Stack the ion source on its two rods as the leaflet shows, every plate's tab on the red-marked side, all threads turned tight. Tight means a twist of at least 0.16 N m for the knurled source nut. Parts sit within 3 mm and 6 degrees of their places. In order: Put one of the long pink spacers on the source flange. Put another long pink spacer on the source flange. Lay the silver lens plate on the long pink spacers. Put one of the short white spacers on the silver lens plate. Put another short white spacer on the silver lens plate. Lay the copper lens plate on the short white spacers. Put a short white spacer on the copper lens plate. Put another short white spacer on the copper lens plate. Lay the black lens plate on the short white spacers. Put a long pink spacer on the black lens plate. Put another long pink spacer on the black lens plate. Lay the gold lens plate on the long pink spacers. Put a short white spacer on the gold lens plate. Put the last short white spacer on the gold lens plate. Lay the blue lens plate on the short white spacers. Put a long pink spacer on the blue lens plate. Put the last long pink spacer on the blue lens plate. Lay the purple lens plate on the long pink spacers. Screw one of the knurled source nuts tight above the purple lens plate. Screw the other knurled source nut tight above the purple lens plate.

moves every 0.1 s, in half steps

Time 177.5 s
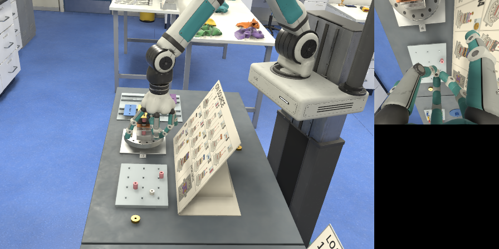C530 R485655509500600499554500416010t500488647i590471645m508510647r492512646l411471645e553522542

R478456601502532500500
R478458603500532500500
R476460603500530500500
R476464605502530500500
R476468605502532500500
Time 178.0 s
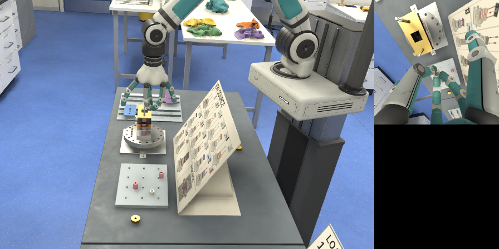C530 R479644536500600500528500404010t500488647i590471645m508510647r492512646l411471645e556517555

R476472605500532498500
R476480601500528500500
R478488595502520500500
R486502573502512500500
R491516542m494495496r503493497
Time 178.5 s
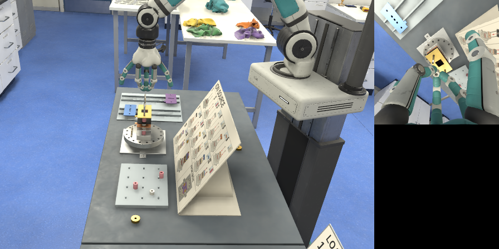C530 R472640561500600499506499400010t500488647i590471645m508510647r492512646l411471645e554517565

R497520516
R500512504
hold
hold
hold
R502500500t500510494m495493495r506492494
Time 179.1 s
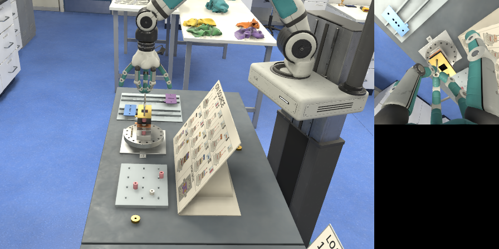C530 R472643563500600500506500400010t500488646i590471645m507511646r491511647l411471645e553518565

R504502500t500513492m494490494r508490493
R506504500
R504506502t500513492
R502510502m493491493r507489493
R502510502m492491493
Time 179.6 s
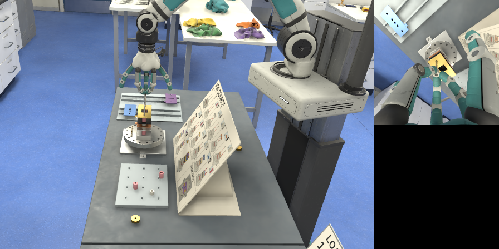C530 R472645563500600500506500400009t500488646i590471645m507510647r492512646l411471645e552519565

R502510500
R502508500
R502510500
R502510502
R502510502
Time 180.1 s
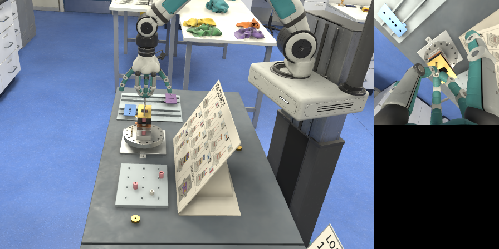C530 R472648563500600500506500400009t500488646i590471645m507510646r492511646l411471645e550520565

R502510502
R502510500
hold
hold
hold
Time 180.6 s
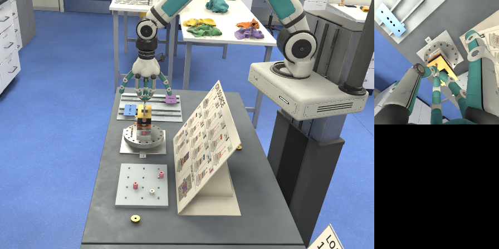C530 R472650563500600500506500400009t500488646i590471645m507510646r492511646l411471645e549521565

R502514502
R502532502
R502538502
R502532500t500510494m495493495r506492494
R502518500t500503498m498498498r502497498
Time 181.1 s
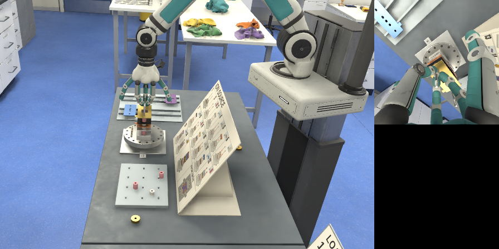C530 R472657563500600500506500400009t500488646i590471645m507510646r492511646l411471645e545524565

Rt500499500m500501500r500501500
hold
Rm500501500r499501500
Rt500499500m500501500
Rt500497500i502500499m502503500r498502500l498499499
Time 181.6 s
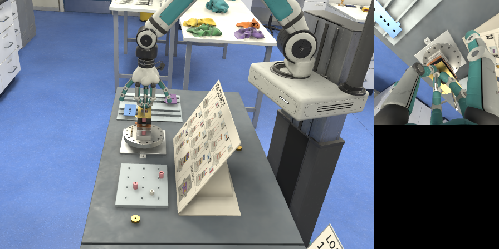C530 R472658563500600500506500400014t500486647i590471645m508512647r491513647l411471645e545524565

Rt500494500i509497495m504504500r497504500l491497496
Ri513496492m503503500l487496493
Ri515495490m502502500r499502500l484495490
Ri513496491l488496491
Ri510497493l489496491
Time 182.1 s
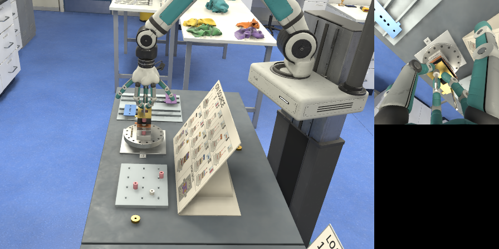C530 R472658563500600500506500400023t500481647i605466636m511515646r488516647l395466636e545524565

Ri507498494r500499500
Ri504499496l495498496
Ri502499498
R502496502i504499496
R502478502i504499496
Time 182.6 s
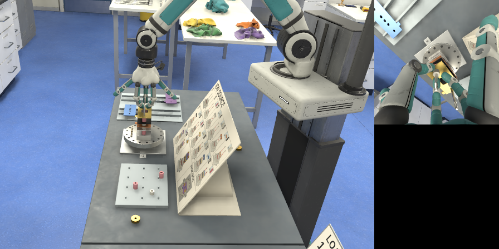C530 R472658563500600500506500400023t500480647i610464632m511515646r488516646l387463629e545524565

R502456500i503499497
R502434500i502499498
R504422496500502500500
R505432480500508500500i503499497
R509452456500516500500
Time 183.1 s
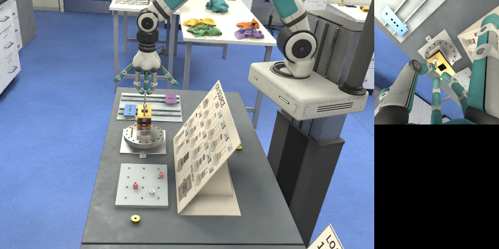C530 R472642561499600500503500400023t500480647i611464631m511515646r488516646l387463629e554518565

R512474427500534498500
R518488405500552498500
R520502395500560500500
R520510395498562500500
R520516397498562500500
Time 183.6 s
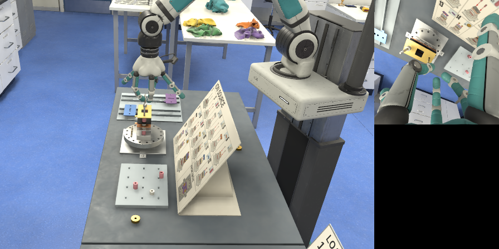C530 R476640539500600501464501407023t500480647i611464631m511516646r488516646l387463629e556517556

R518522397498562500500
R518528397498562500500
R518530401500562500500
R518536403500564500500
R518540403498564502500
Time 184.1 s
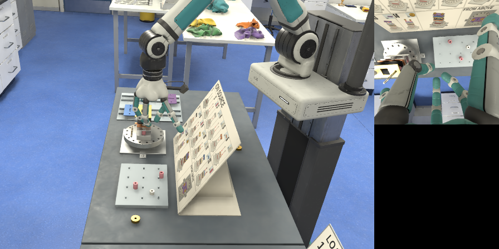C530 R481648509500600501415501447023t500480647i611464631m511516646r488516646l387463629e553522543

R518546407498562502500
R515550411498562502500
R515560415498562500500
R515568423498560500500
R512576439498552500500
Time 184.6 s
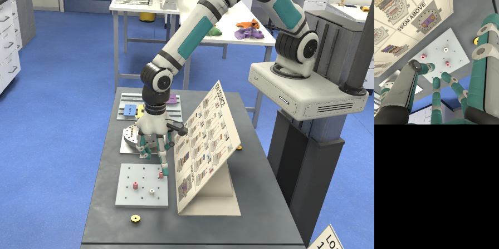C530 R486664484500600501400500501023t500480647i611464631m511516646r488516646l387463629e548533528

R509578454498542502500
R505566476498524502500
R504548492498508500500
R502524502498502500500
R502508504
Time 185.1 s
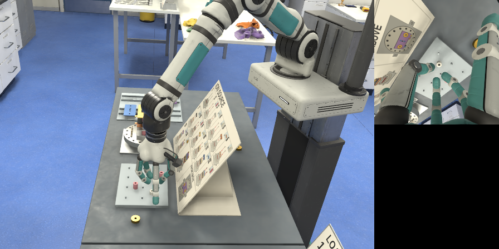C530 R487679477500600500402500521023t500480647i611464631m511516646r488516646l388463630e543544521

R500500504
hold
hold
R502498502
R502500502
R498508500500502500500
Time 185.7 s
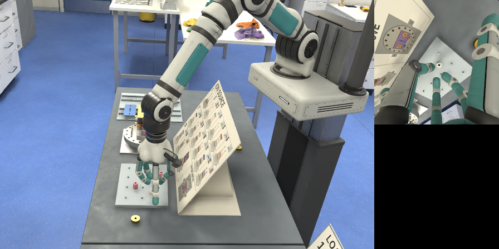C530 R487680478500600500402500521023t500480647i611464631m511516646r488516646l388463630e543544521

R494520496
R494530496500504500500
R496534498500504502500
R500532502
R502522502498502500500
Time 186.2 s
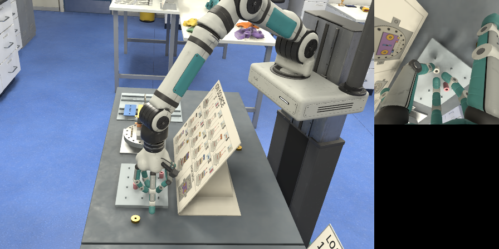C530 R486687476500600501403500524023t500480647i611464631m511516646r488516646l388463630e540550519

R502510502
R500502502
hold
hold
Rt500502500i501499498m499499500r501499500
Rt500505500m497496500r503496500
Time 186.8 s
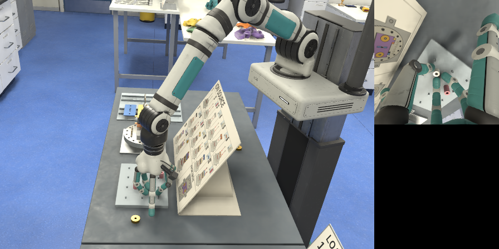C530 R486690476500600500403500525023t500481647i611464631m511515646r488516647l388463630e540551519

hold
Rt500505500m497496500r503496500
Rt500505500m497496500r503496500
Rt500505500m497496500r503496500
Rt500502499i504499496m499498499r501499499
